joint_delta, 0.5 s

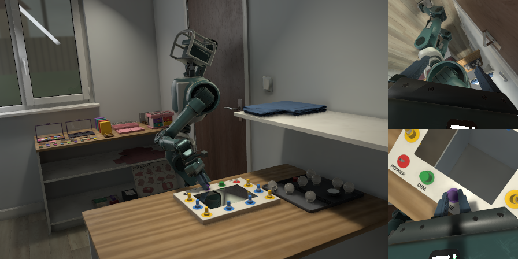R joints -48 -2 86 110 -111 78 -47, -25 -578 40, 43 -24 -87, -47 -88 1, 22. L joints 153 -6 76 126 20 104 126, 101 362 418, 14 -57 -81, 84 -37 40, 110. Torso joints 383. Base. Camera -270 -2020 618, 14 97 -21, 99 -15 -6

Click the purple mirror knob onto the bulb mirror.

R500500500500500500500512 L500501500501500499500500 B500500500
